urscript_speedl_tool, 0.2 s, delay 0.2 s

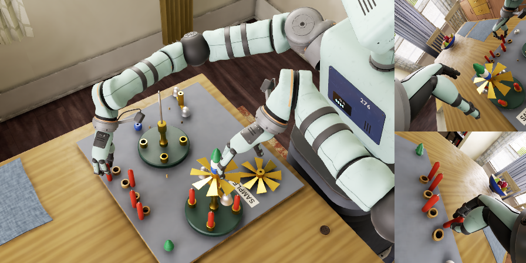R -240 981 704, 0 100 0, -35 0 -94, 10, tips 13 26 105, 20 48 106, 5 50 106. L 90 776 572, 0 100 0, 87 0 49, 81, tips 13 10 103, 18 -89 104, 3 -90 105. Camera 1049, 0 76 65, 100 0 0

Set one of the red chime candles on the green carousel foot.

speedl(in_tool([0.000, 0.000, 0.000, 0.00, 0.00, 0.00]), a=5) # right
rq_move(255) # right
set_thumb([0.005, 0.051, -0.018]) # right
set_index([-0.003, -0.002, -0.009]) # right
set_middle([0.000, -0.009, -0.012]) # right
speedl(in_tool([0.000, 0.000, 0.000, 0.00, 0.00, 0.00]), a=5) # left
rq_move(0) # left
set_thumb([0.000, 0.000, 0.000]) # left
set_index([0.000, 0.000, 0.000]) # left
set_middle([0.000, 0.000, 0.000]) # left
